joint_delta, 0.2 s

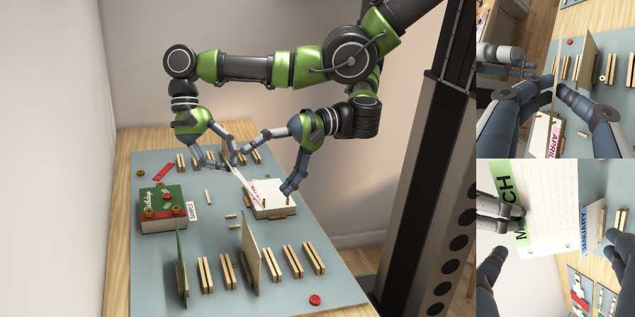R joints -62 5 85 92 60 96, 490 160 1055, 74 10 -66, -67 7 -74, 119, tips 0 -69 145, 12 68 147, -12 67 147. L joints -21 38 52 152 96 5, 570 127 1060, -58 52 -63, 78 13 -61, 0, tips 0 7 145, 12 -8 147, -12 -8 146. Torso joints 817. Base. Camera 726 867 1484, -21 -85 -48, -97 23 1

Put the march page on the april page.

R506510489495493505501t500500501i500500500m500500500 L492541402516515512500t500482491i500515493m500514494 B500500500
